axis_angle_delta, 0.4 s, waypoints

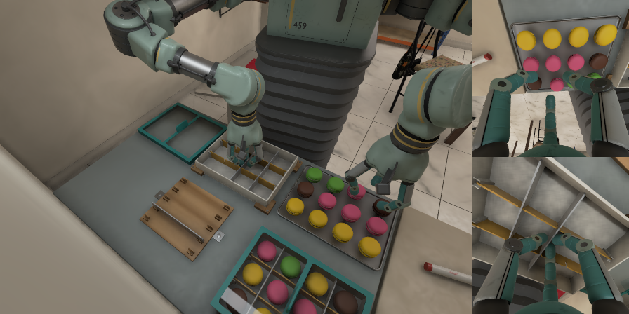R 387 -84 29, 2 4 -100, -19 -98 -5, 9, tips 0 -14 147, 9 6 146, -10 6 146. L 436 223 119, 0 0 -100, 25 -97 0, 47, tips 0 32 147, 27 -16 147, -28 -16 147. Base. Camera 801 77 553, -60 -28 -75, -40 92 -2

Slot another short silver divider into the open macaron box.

right position: 0.1 -0.1 2.1; rotation: 0.07 -0.14 0.99 0.4; gripper: 1.2; thumb: 0.0 -0.1 0.0; index: 0.2 0.0 0.0; middle: -0.2 0.1 0.0
left position: 0.0 0.0 0.0; rotation: -0.16 -0.40 0.90 0.1; gripper: 4.7; thumb: 0.0 0.1 -0.1; index: 0.1 0.0 0.0; middle: 0.0 0.0 0.0
base: 0.0 0.1 0.0
